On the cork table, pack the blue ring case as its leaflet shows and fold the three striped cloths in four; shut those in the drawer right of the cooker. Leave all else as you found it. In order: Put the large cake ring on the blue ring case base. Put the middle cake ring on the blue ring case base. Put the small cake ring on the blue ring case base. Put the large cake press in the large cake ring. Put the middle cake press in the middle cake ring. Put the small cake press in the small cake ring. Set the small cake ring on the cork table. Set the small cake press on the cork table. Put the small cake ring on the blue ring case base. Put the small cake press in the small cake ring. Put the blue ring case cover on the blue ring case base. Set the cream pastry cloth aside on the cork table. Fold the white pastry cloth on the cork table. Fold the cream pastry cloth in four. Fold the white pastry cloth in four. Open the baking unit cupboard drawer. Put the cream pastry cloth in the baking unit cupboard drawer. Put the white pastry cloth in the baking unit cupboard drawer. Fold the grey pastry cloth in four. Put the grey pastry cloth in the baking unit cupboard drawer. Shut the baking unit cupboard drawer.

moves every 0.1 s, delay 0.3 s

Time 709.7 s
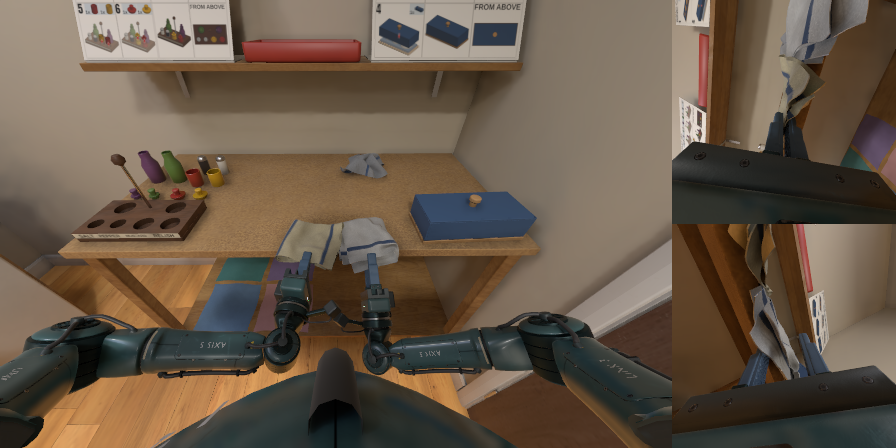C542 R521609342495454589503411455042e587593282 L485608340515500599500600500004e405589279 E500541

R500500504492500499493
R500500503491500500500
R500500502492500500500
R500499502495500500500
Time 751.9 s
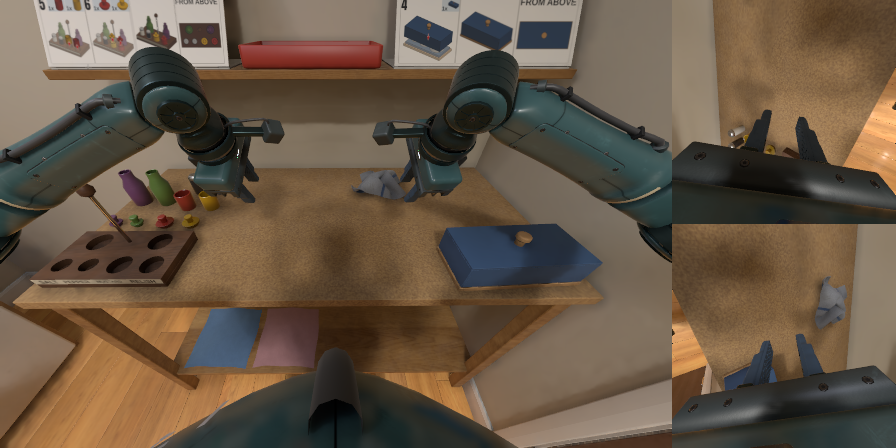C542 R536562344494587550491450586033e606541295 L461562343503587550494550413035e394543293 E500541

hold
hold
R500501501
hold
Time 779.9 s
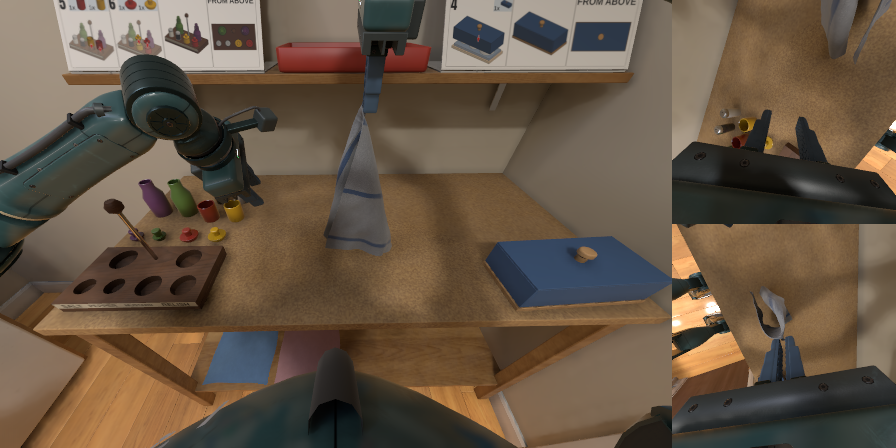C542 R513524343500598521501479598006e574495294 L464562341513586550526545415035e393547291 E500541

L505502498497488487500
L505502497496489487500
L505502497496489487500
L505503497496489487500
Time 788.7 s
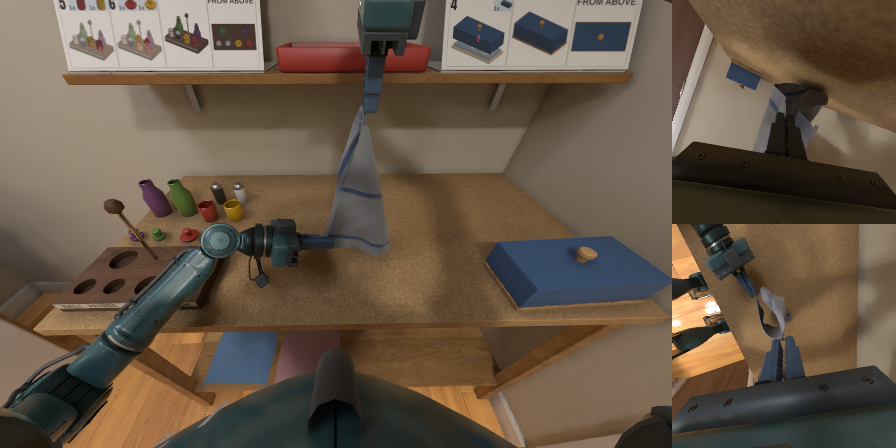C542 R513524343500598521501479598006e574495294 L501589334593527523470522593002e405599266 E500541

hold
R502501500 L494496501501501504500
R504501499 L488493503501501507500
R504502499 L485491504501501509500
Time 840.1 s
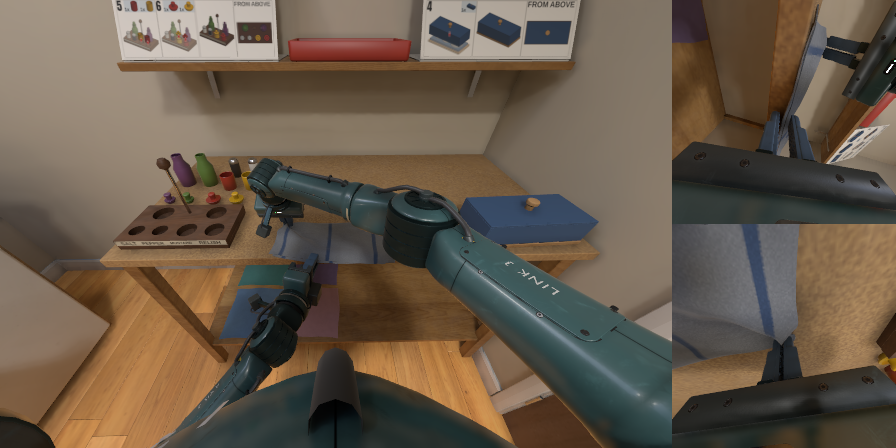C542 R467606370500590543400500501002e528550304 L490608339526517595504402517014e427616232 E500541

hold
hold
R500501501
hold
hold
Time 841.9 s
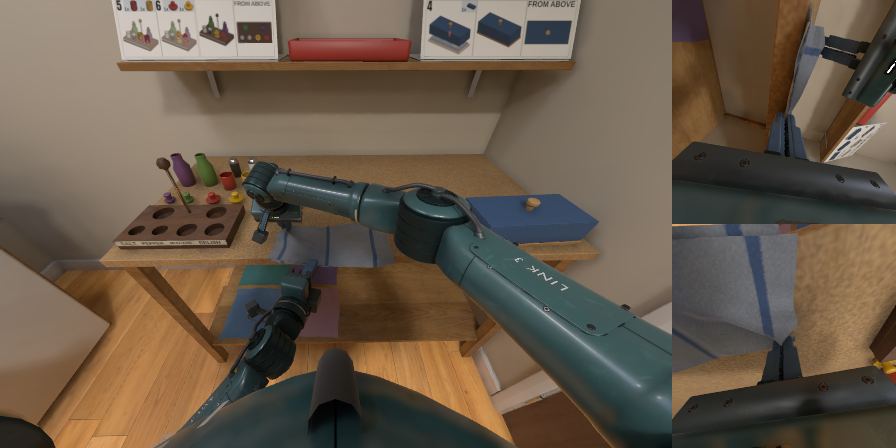C542 R466605365500590543400500500002e533550306 L490607334526517595504401517002e426616229 E500541

R499500494 L500500495
L500500497
hold
hold
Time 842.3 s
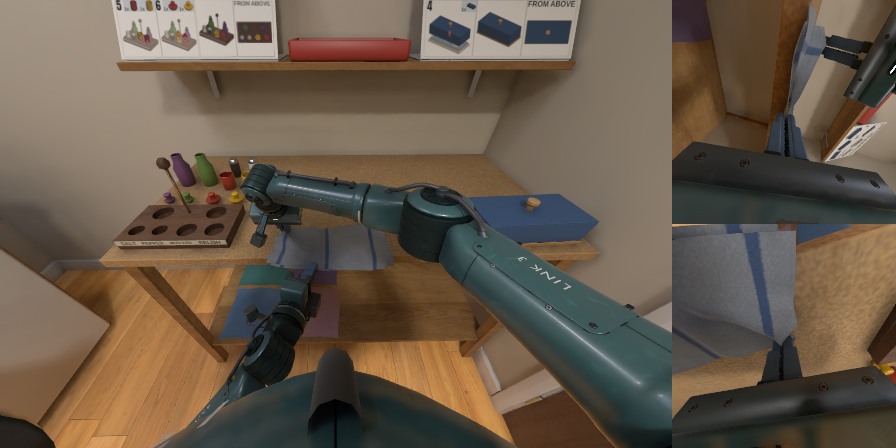C542 R466605362500590543400500501002e534550306 L490607332526518595504402517002e426615227 E500541

hold
L500501500500500500510
L500502500500500501515
L500502500
L500502500500500500509
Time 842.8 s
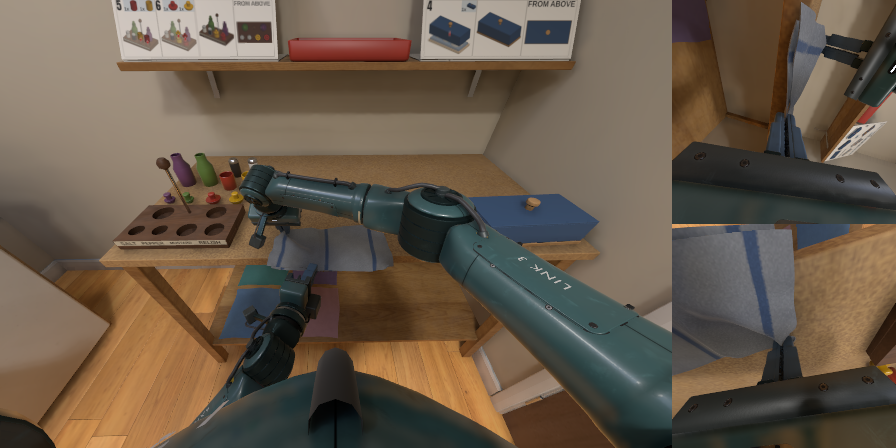C542 R466605361500590543400500501002e534550306 L490607332526518595504402517002e426615226 E500541

hold
L500502501500500500510
L499502501
L497501501
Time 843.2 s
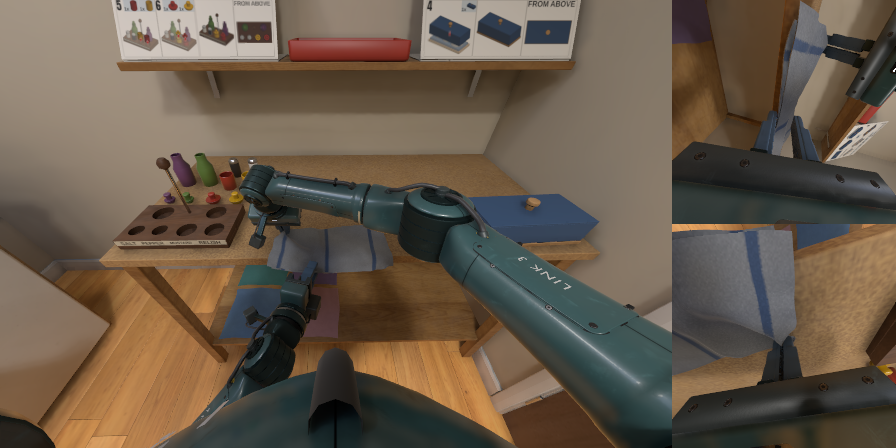C542 R466605361500590543400500501002e534550306 L490608332526518595505402517026e426615226 E500541

L494501500
L492501500
L488501501500499500500
L485501501500498500500
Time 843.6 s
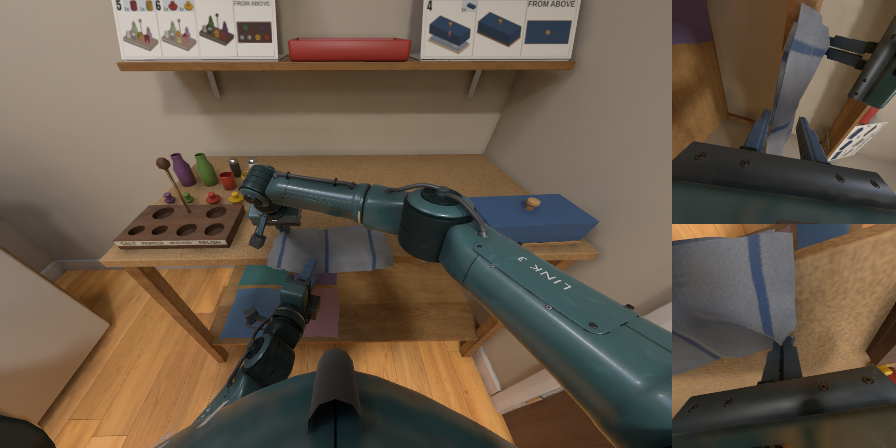C542 R466605361500590543400500501002e534550306 L489608332526518595505402517036e425615225 E500541

L483500501500498500500
L483500501500497500500
L483499501501497500500e492497496
L483499501501497500500e490496497
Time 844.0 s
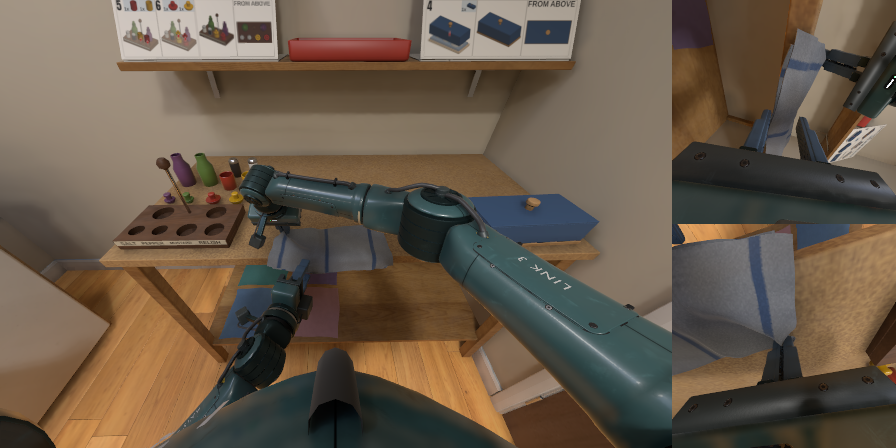C542 R466605361500590543400500501002e534550306 L484609332524518595504402517036e422614224 E500541

L482499502500497500500e491496497
L483500501500497500500e493497496
L483500501500497500500e493497496
L483500501500497500500
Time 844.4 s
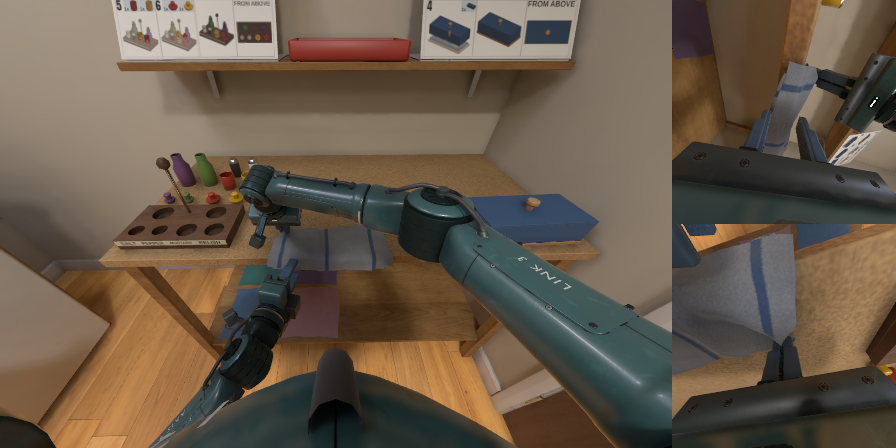C542 R466605361500590543400500501002e534550306 L478609333520517596504401517036e419613223 E500541

L484499502500497500500
L486499503500497500497
L490500504
L494501505500498500500
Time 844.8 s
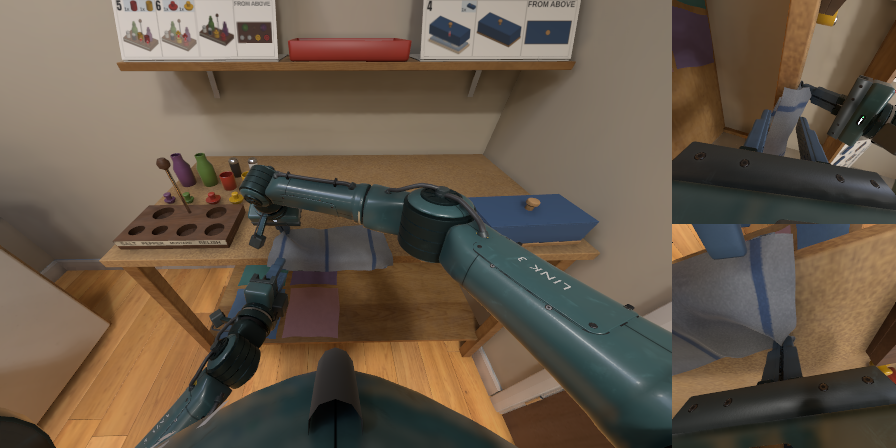C542 R466605361500590543400500501002e534550306 L470609333516517597503402517036e416612221 E500541

L497500506500497500500
L498500506
L499500504500499500500
hold
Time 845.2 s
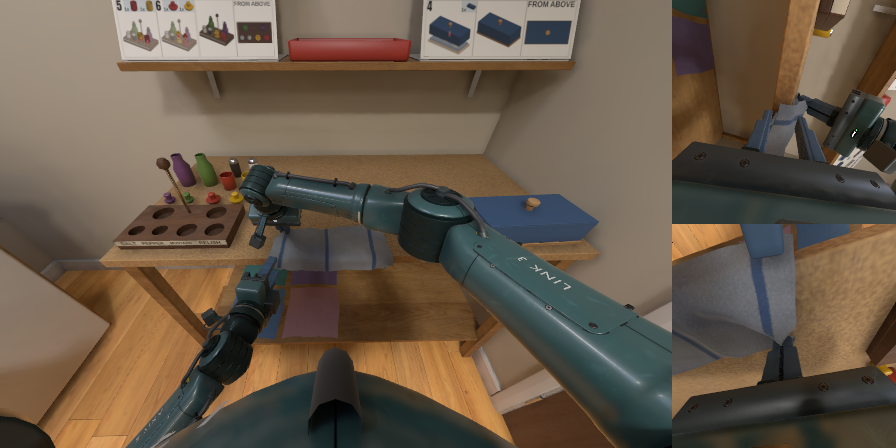C542 R466605361500590543400500501002e534550306 L466609335513517598502402517033e415611221 E500541

hold
hold
L500500501501499500497
L499500502
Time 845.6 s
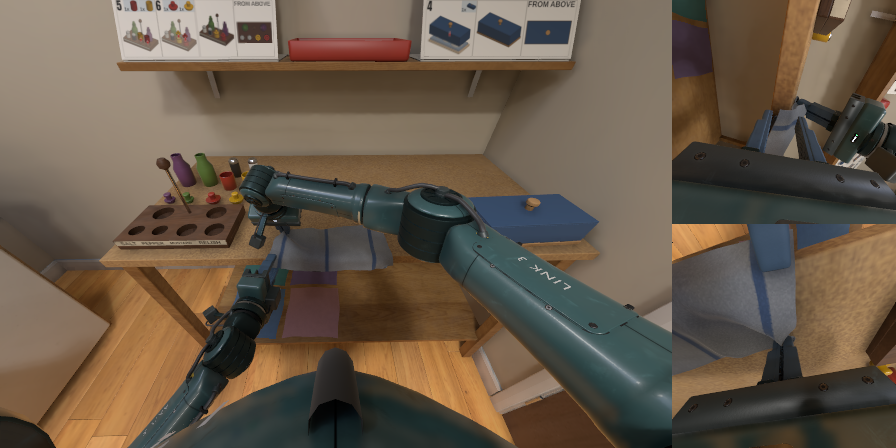C542 R466605361500590543400500501002e534550306 L465609337511517598502402517033e417612222 E500541

L499500503501498500500
L499500504502498500500
L499500503
L499500502502499500497
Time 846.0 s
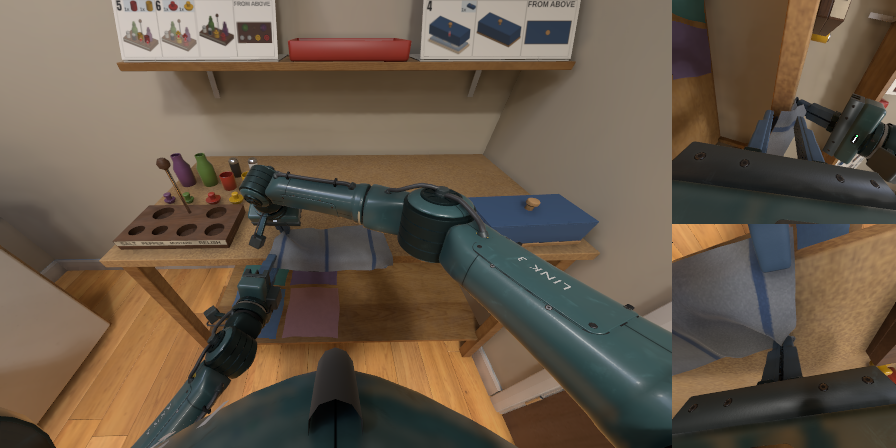C542 R466605361500590543400500501002e534550306 L465609338509516598502401516030e419613222 E500541

L499500502502498500500
L500500501502499500496
L500498500502499500500
L500498500502499500497
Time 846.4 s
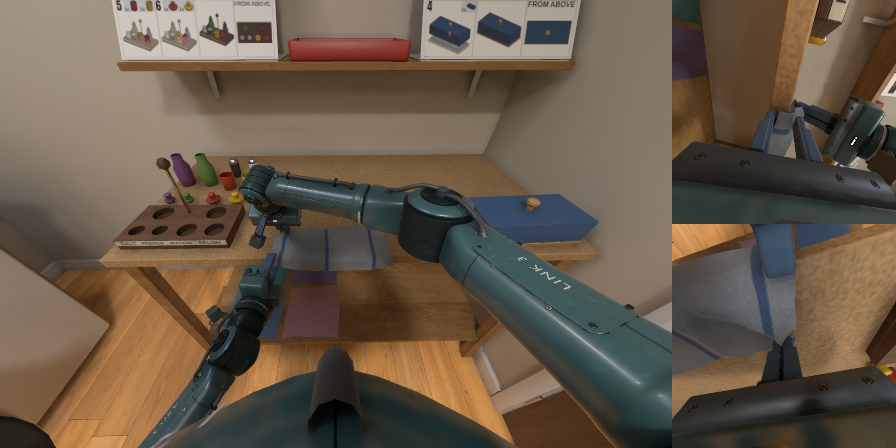C542 R466605361500590543400500501002e534550306 L465609339508514599501401514027e421613221 E500541

L500499500502499500500
L500499500503499500497
L500499499503499500500
L500499499502499500497
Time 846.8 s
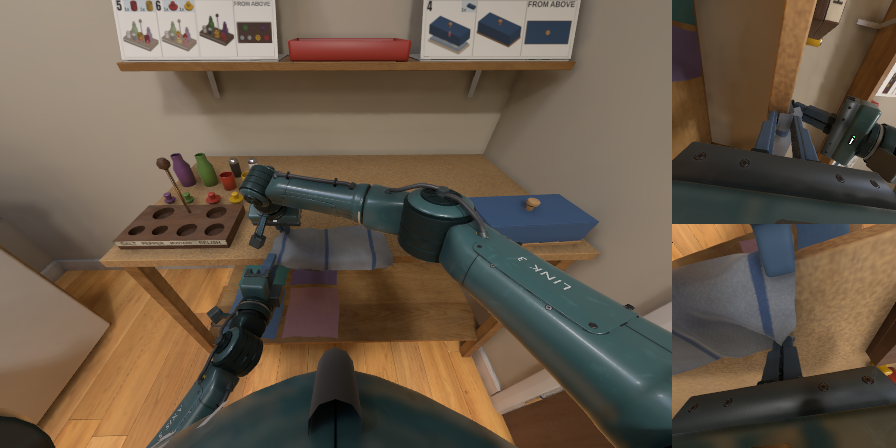C542 R466605361500590543400500501002e534550306 L465608339506511599501401511020e423614220 E500541

L500499500502499500500
L500498500502499499500
hold
L500499500501500500500
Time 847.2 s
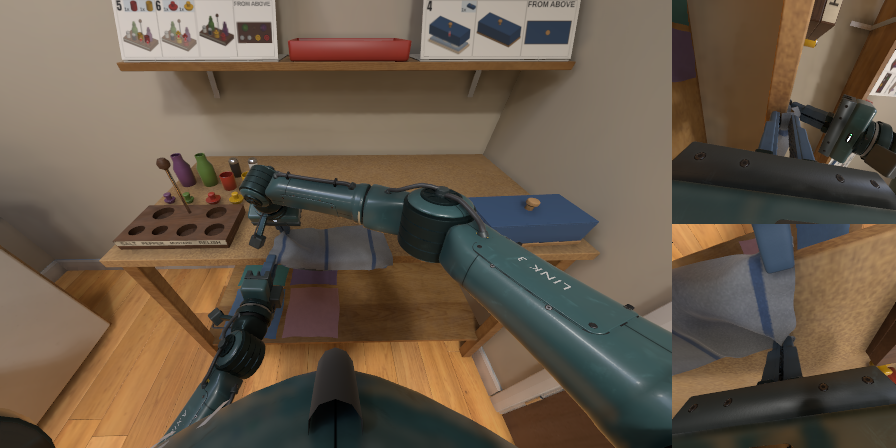C542 R466605361500590543400500501002e534550306 L465608339504507600501400507014e428614218 E500541

L500500500
hold
hold
L500500498499501500503e493499501
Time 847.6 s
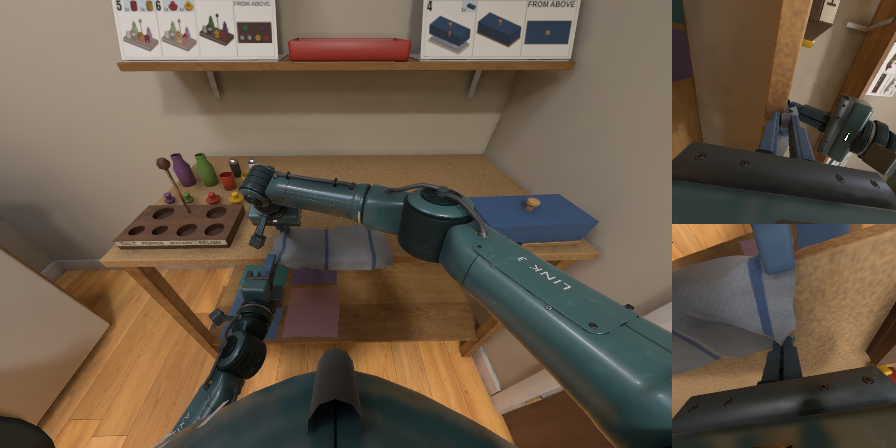C542 R466605361500590543400500501002e534550306 L465607339504505600500400505014e429615217 E500541

L500500494499501500505e489497498
L500500492499502500500e488496496
L500500491498503500500e489496494
L500500491498503500500e489496494
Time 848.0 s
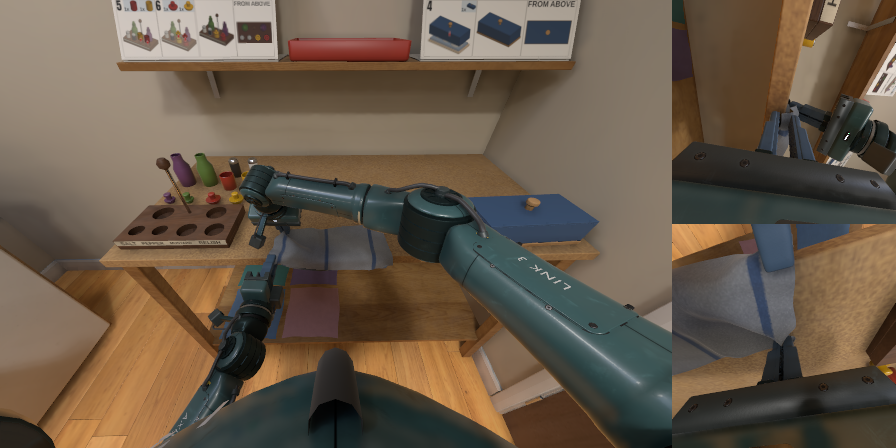C542 R466605361500590543400500501002e534550306 L465607338505506600500400506019e428614217 E500541

L500499491498502500505
L500500491498502500500
L500501492498502500505
L499502494
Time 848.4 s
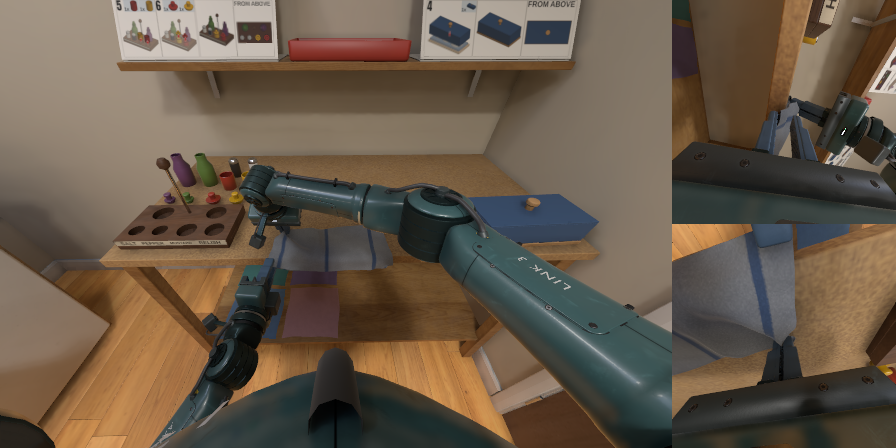C542 R466605361500590543400500501002e534550306 L465607334509509599501400509024e422612215 E500541

L499502497499501501505
L500502498
L500503499499500500505
L500504500
